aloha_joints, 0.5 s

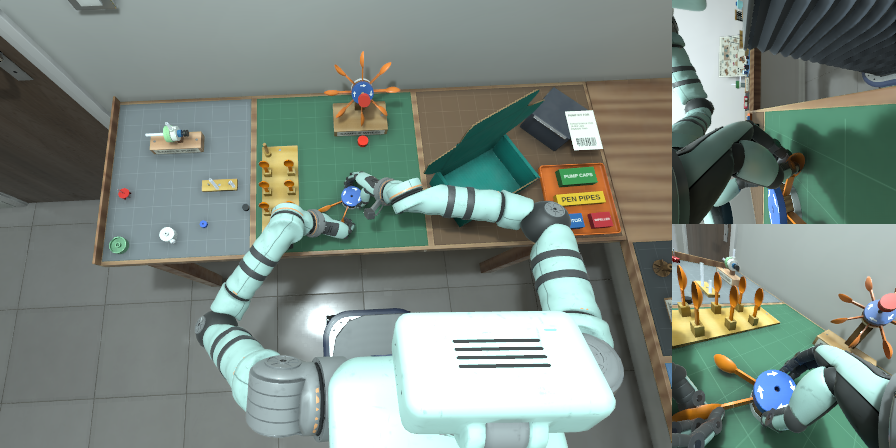R joints 72 30 -72 95 58 -60 92, 496 86 30, -13 37 -92, 94 35 0, 47, tips 9 10 104, 18 71 105, 3 70 106. L joints 24 40 -22 117 98 -81 -63, 428 116 19, 51 -26 -82, 43 90 -2, 0, tips 17 -36 103, 18 -43 106, 4 -41 105. Torso joints 225. Base. Camera 161 147 967, 27 -1 -96, -5 -100 0
[0.413, 0.691, -0.377, 2.036, 1.707, -1.417, -1.098, 0.00, 0.017, -0.036, 0.103, 0.018, -0.043, 0.106, 0.004, -0.041, 0.105, 1.254, 0.516, -1.254, 1.665, 1.007, -1.046, 1.614, 0.59, 0.009, 0.010, 0.104, 0.018, 0.071, 0.105, 0.003, 0.070, 0.106, 0.225, 0.000, 0.000, 0.000]

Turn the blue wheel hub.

[0.410, 0.692, -0.375, 2.037, 1.708, -1.414, -1.101, 0.00, 0.017, -0.035, 0.103, 0.018, -0.045, 0.106, 0.004, -0.042, 0.105, 1.256, 0.519, -1.254, 1.659, 1.020, -1.032, 1.596, 0.41, 0.018, 0.031, 0.101, 0.016, 0.051, 0.102, 0.004, 0.057, 0.103, 0.225, 0.000, 0.000, 0.000]
